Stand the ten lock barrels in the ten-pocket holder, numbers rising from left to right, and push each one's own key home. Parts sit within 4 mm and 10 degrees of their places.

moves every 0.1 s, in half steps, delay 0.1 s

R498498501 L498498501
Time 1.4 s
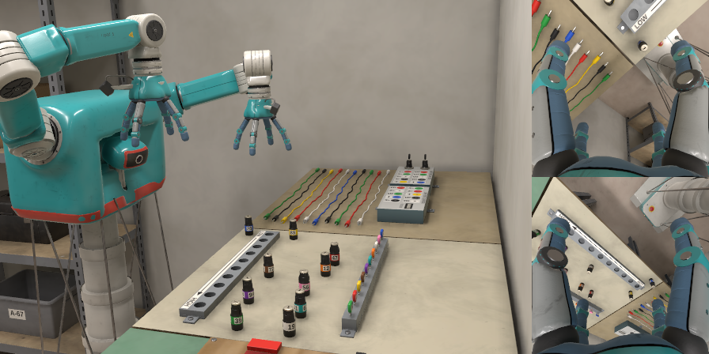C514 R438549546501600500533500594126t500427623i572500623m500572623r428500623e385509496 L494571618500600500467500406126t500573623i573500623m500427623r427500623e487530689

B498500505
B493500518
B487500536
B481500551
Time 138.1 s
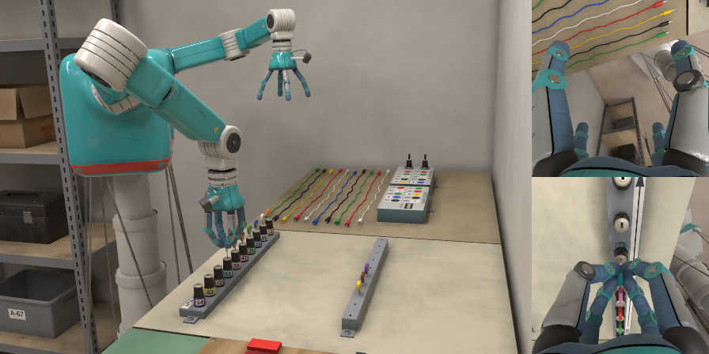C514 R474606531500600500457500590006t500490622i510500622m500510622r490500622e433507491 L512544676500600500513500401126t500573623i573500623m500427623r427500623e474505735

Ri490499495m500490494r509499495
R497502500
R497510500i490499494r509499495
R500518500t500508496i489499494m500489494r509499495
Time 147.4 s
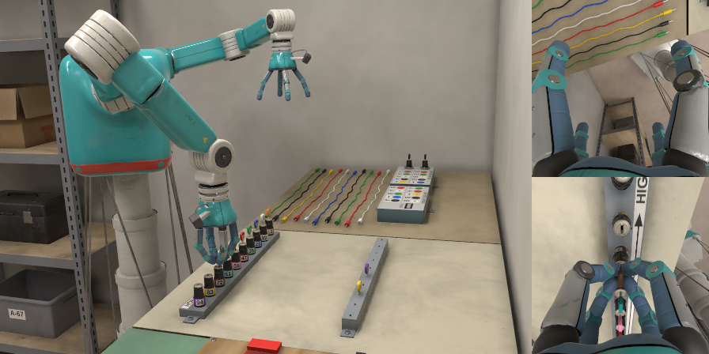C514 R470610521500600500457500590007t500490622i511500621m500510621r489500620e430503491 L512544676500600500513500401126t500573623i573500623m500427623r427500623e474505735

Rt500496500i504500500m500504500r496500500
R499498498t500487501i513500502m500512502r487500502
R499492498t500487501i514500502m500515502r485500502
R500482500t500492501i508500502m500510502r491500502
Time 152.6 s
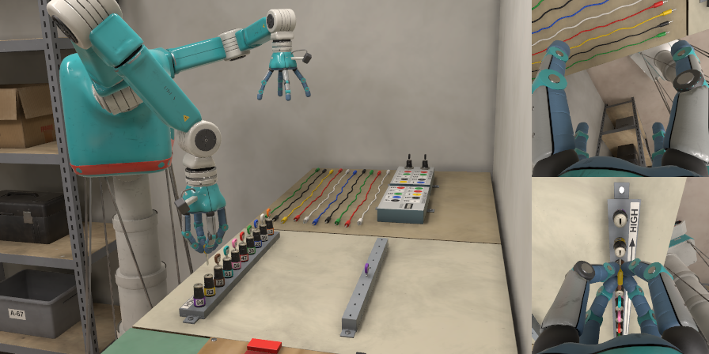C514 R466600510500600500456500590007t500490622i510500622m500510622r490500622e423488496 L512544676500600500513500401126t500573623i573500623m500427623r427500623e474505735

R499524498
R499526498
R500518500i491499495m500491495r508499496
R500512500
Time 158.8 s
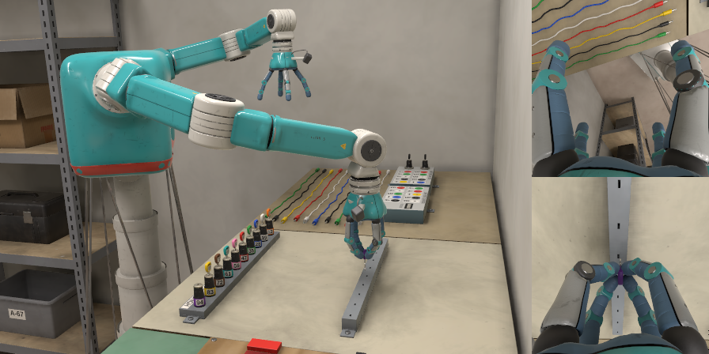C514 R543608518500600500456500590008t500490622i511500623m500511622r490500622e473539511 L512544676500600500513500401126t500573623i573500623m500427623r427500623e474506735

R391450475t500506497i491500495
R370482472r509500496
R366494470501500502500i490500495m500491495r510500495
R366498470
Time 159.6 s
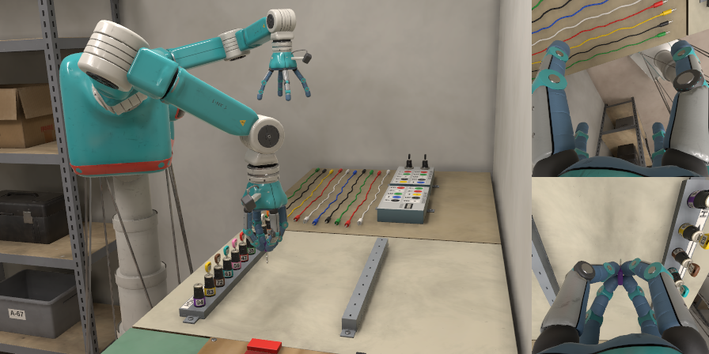C514 R491599506500600500456501590007t500490622i510500622m500510622r490500622e434507491 L512544676500600501513501401126t500573623i573500623m500427623r427500623e474505735

R372496471501502502500i491500495m500492496
R387498473
R416502480
R450504488500500500500
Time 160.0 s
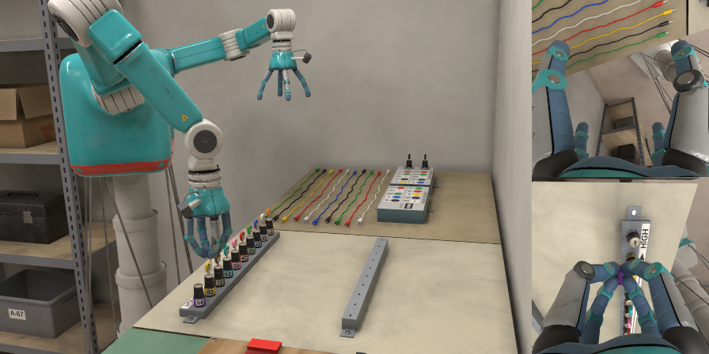C514 R466599500500600500457500590007t500490622i510500622m500510622r490500622e423488497 L512544676500600500513500401126t500573623i573500623m500427623r427500623e474505735

R479502494
hold
hold
R500512500
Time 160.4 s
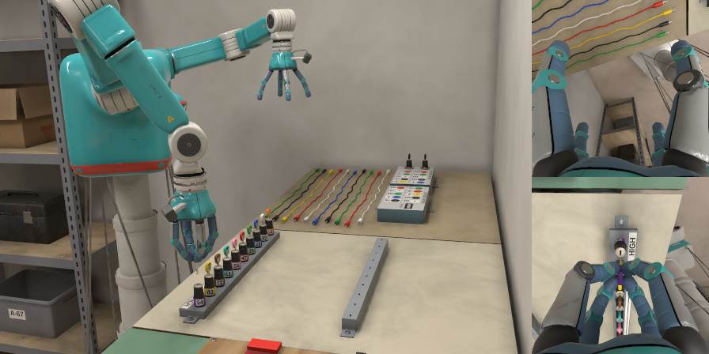C514 R462600499500600500456500590007t500490622i510500622m500510622r490500622e422485498 L512544676500600500513500401126t500573623i573500623m500427623r427500623e474505735

R500526500
R500526500
R500520500
R500512500
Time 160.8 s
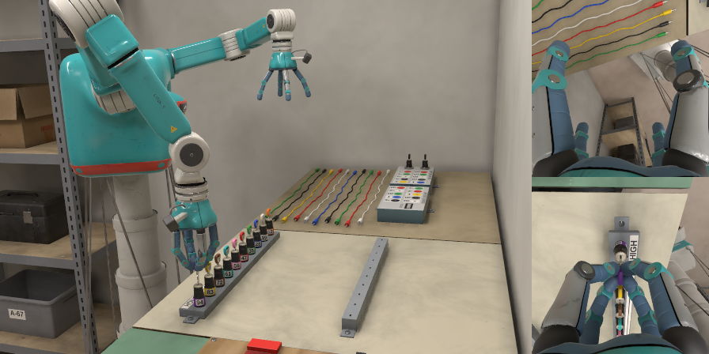C514 R462605499500600500456500590007t500490622i510500622m500510622r490500622e424488496 L512544676500600500513500401126t500573623i573500623m500427623r427500623e474505735

R498510501
hold
hold
hold
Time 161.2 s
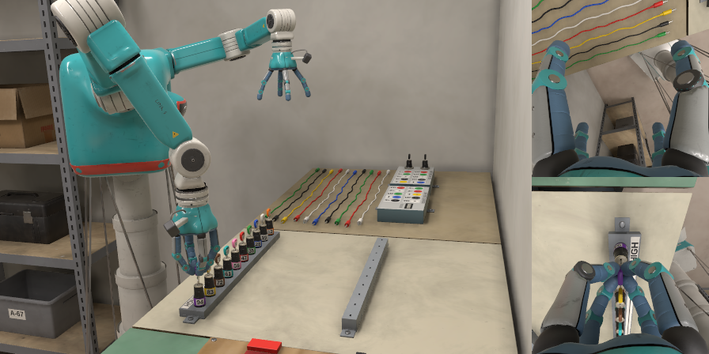C514 R462607499500600500457500590007t500490622i510500622m500510622r490500622e424490495 L512544676500600500513500401126t500573623i573500623m500427623r427500623e474505735

hold
R499508498
R499516498
R498522501
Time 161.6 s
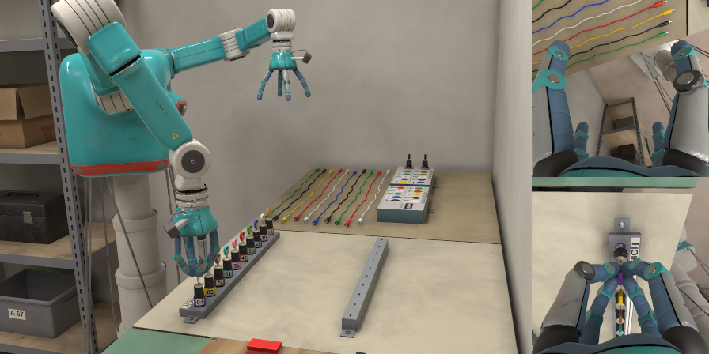C514 R462608499500600500457500590007t500490622i510500622m500510622r490500622e425491495 L512544676500600500513500401126t500573623i573500623m500427623r427500623e474505735

R498524501
R499524498
R499526498
R499526498t500507496i488500494m500489494r511500494
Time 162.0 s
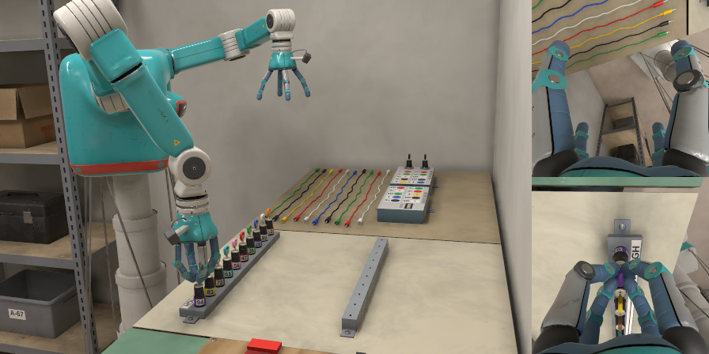C514 R462611499500600500457500590006t500490622i510500621m500510621r491500621e426494494 L512544676500600500513500401126t500573623i573500623m500427623r427500623e474505735

Rt500508495i487500493m500488493r512500493
Rt500509495m500487493r513500493
Rt500510495i485500491m500485492r514500492
Rt500511494i484500490m500484491r516500491
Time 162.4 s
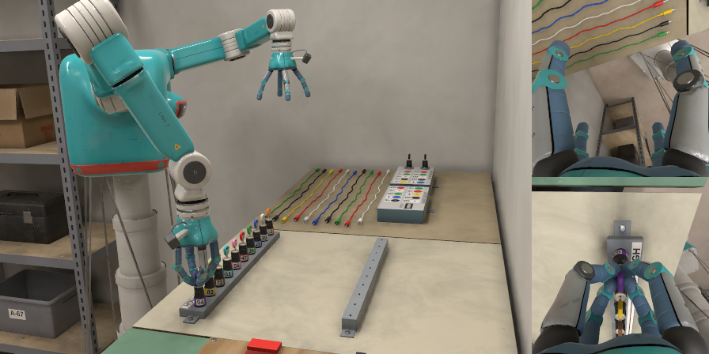C514 R462612499500600500457500590006t500491621i509500621m500510621r491500621e426495493 L512544676500600500513500401126t500573623i573500623m500427623r427500623e474505735

hold
Ri484500491
R500510500t500508495i488500493m500487493r512500493
R500506500t500503499i495500498m500495498r505500498
R500504500t500499500i501500500m500501500r499500500
R500502500t500498500i502500500m500502500r498500500
R500500500t500497500i503500500m500503500r497500500
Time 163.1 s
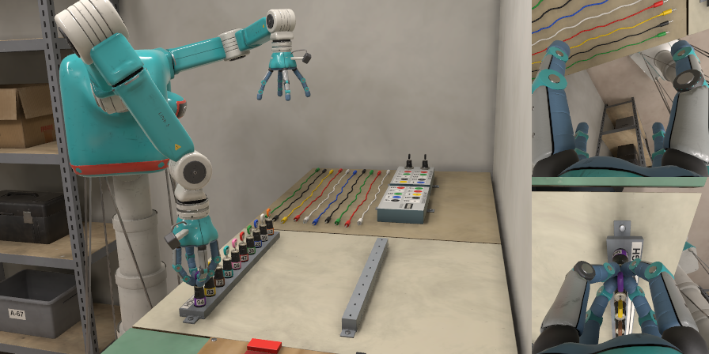C514 R462612499500600500457500590007t500490622i510500621m500511621r490500621e426495493 L512544676500600500513500401126t500573623i573500623m500427623r427500623e474505735

Rt500496500i504500500m500504500r496500500
Rt500489500i511500501m500512501r488500501
R500492500t500489501m500513502r487500502
R500482500i509500501m500508502r491500502
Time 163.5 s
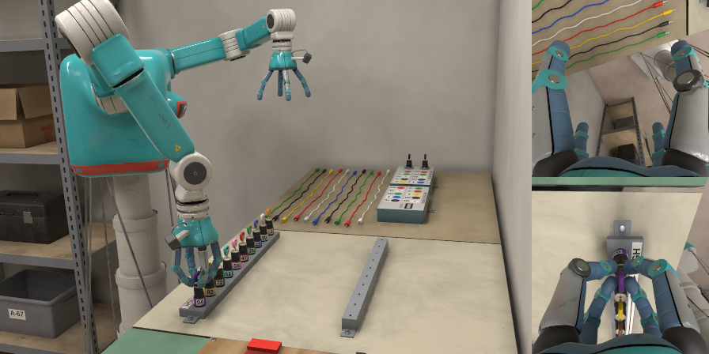C514 R462613499500600500457500590019t500484622i515500621m500516621r485500621e426495493 L512544676500600500513500401126t500573623i573500623m500427623r427500623e474505735

R500462500i505500501
R502442496
R528428471t500499500m500501500
R559426443
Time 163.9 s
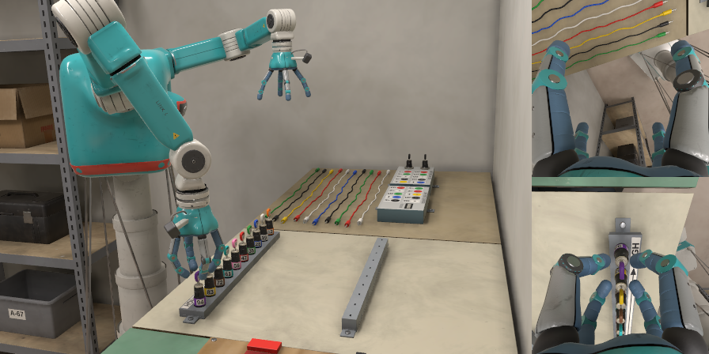C514 R463605498500600500457500590035t500476623i524500623m500524623r476500623e424489496 L512544676500600501513500401126t500573623i573500623m500427623r427500623e474505735

R584436422r499500500
R591448416
R578462428
R555472447
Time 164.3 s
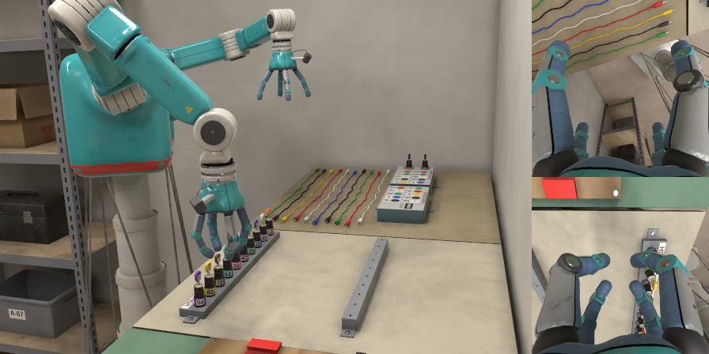C514 R478592484500600500457500590036t500475623i524500623m500525623r475500623e424490495 L512544676500600500513500401126t500573623i573500623m500427623r427500623e474505735

R528484471
hold
R500498500
hold
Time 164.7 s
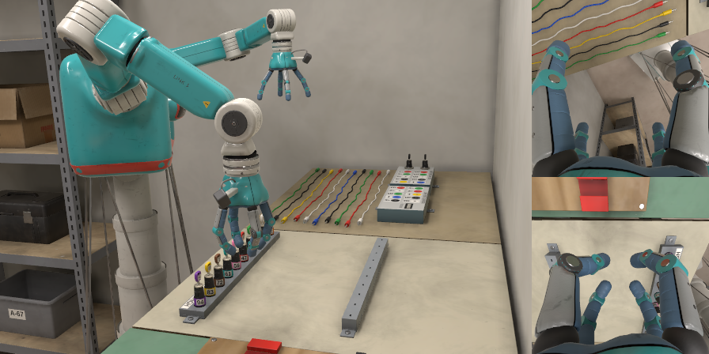C514 R486588477500600500457499590036t500475623i524500623m500525623r475500623e427495493 L512544676500600500513500401126t500573623i573500623m500427623r427500623e474505735

hold
hold
hold
hold
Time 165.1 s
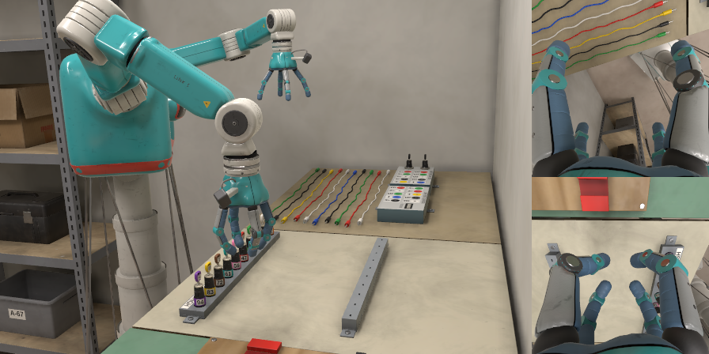C514 R486588477500600500457500590036t500475623i524500623m500525623r475500623e427495493 L512544676500600500513500401126t500573623i573500623m500427623r427500623e474505735

hold
hold
hold
hold
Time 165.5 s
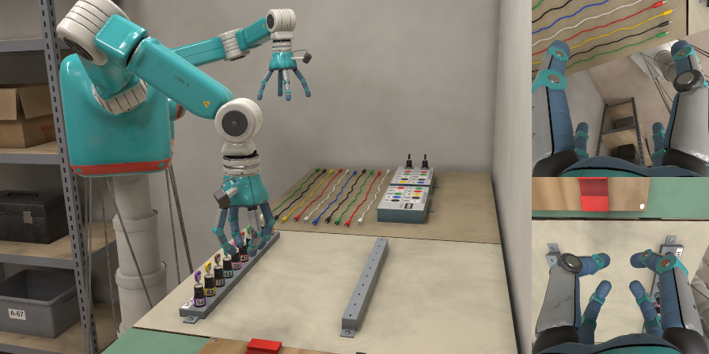C514 R486588477500600500457500590036t500475623i524500623m500525623r475500623e427495493 L512544676500600500513500401126t500573623i573500623m500427623r427500623e474505735

done
